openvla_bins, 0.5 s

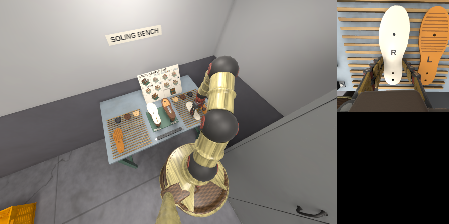R 261 6 1099, 0 53 85, 89 -39 24, 57. Base. Camera 957, 0 -53 -85

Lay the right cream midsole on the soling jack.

126 118 113 128 128 128 99 128 128 128
